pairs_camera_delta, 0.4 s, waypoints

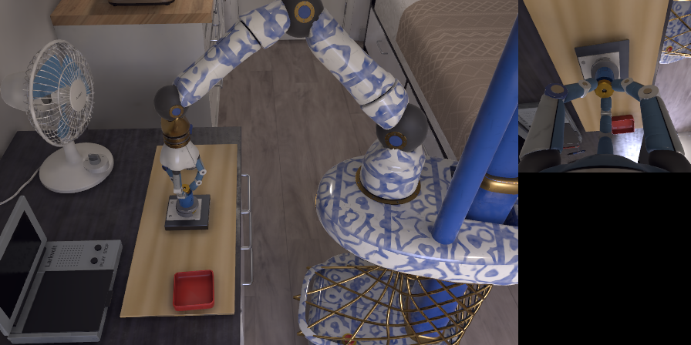R -186 37 1128, 0 73 68, 81 41 -43, 24, tips 0 -21 146, 16 11 146, -16 13 146. Base. Camera 911, -1 -73 -69

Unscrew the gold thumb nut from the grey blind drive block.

position x=+0 y=-2 z=+0 rotation rx=+0.1 ry=+9.3 rz=+8.8 grip=+6 thumb thumb_x=+0 thumb_y=-3 thumb_z=+0 index index_x=+3 index_y=+1 index_z=+0 middle middle_x=-2 middle_y=+1 middle_z=+0 | base forward=+0 left=+0 turn_left=+0.0
